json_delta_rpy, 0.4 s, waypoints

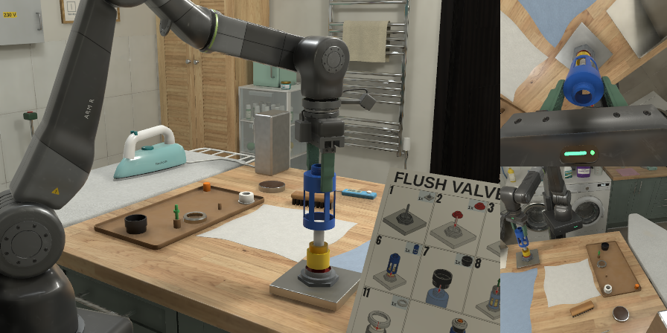R 400 -398 1080, 0 0 -100, -81 -59 0, 59. Base. Camera -639 -662 1395, 90 35 -26, 36 -93 -1

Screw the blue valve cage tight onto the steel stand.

{"arm": {"position": {"x": -0.1, "y": -0.5, "z": -54.9}, "grip": 0.50}, "base": {"forward": -0.2, "left": -0.1, "turn_left": 0.0}}
